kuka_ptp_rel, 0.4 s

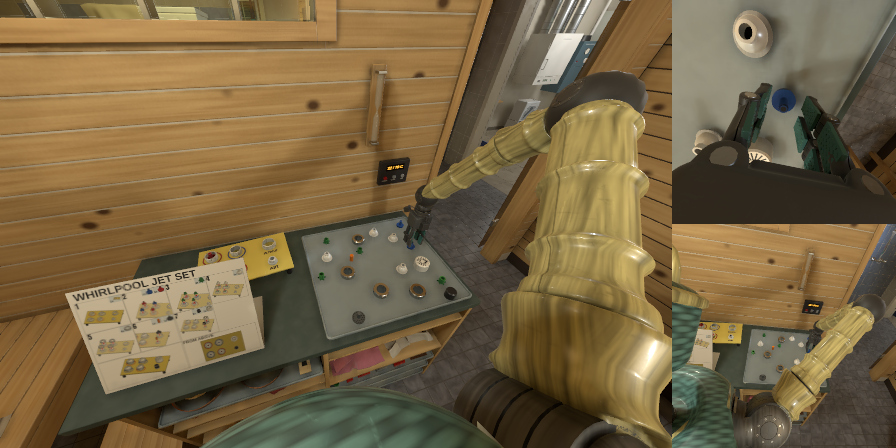R joints 132 46 -3 94 -47 -37 6, 673 -620 56, 0 1 -100, -10 -100 -1, 42. Torso joints 715. Base. Head -22 40. Camera 130 -33 753, 71 -28 -64, -37 -93 0

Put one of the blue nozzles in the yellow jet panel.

PTP_REL {A1 -0.50, A2 0.06, A3 0.17, A4 -0.24, A5 0.05, A6 0.21, A7 -0.11}
